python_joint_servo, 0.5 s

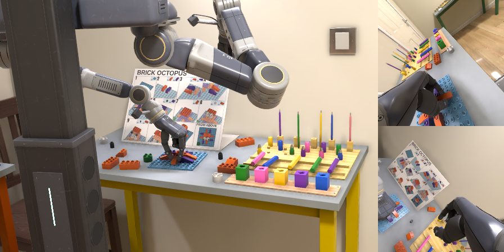R joints 83 70 -55 121 76 -94 16, 398 -319 312, 0 0 -100, 99 17 0, 9, tips 15 30 124, 15 64 126, 6 43 74, -10 40 66, -22 40 59. L joints 6 68 -107 80 82 -35 -20, 366 -137 32, 0 0 -100, 5 100 0, 3, tips 16 -34 124, 16 -59 125, 6 -45 63, -10 -43 56, -22 -42 51. Torso joints 602. Base. Camera -1179 -675 600, 92 29 -27, 28 -96 -7
right.servo_j([1.449, 1.220, -0.961, 2.107, 1.327, -1.643, 0.280])
right.gripper.move(0.009)
right.move_thumb(0.015, 0.030, 0.124)
right.move_index(0.015, 0.064, 0.126)
right.move_middle(0.006, 0.043, 0.074)
right.move_ring(-0.010, 0.040, 0.066)
right.move_little(-0.022, 0.040, 0.059)
left.servo_j([0.112, 1.181, -1.866, 1.398, 1.438, -0.614, -0.353])
left.gripper.move(0.003)
left.move_thumb(0.016, -0.034, 0.124)
left.move_index(0.016, -0.059, 0.125)
left.move_middle(0.006, -0.045, 0.063)
left.move_ring(-0.010, -0.043, 0.056)
left.move_little(-0.022, -0.042, 0.051)
torso.move(0.602)
base.move(0.000, 0.000, 0.000)

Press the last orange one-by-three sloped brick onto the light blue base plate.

right.gripper.move(0.008)
right.move_thumb(0.015, 0.029, 0.124)
right.move_index(0.015, 0.063, 0.126)
right.move_little(-0.021, 0.040, 0.059)
left.servo_j([0.109, 1.175, -1.871, 1.397, 1.408, -0.599, -0.322])
left.gripper.move(0.000)
left.move_thumb(0.017, -0.045, 0.120)
left.move_index(0.018, -0.048, 0.121)
left.move_ring(-0.010, -0.044, 0.055)
left.move_little(-0.021, -0.041, 0.051)
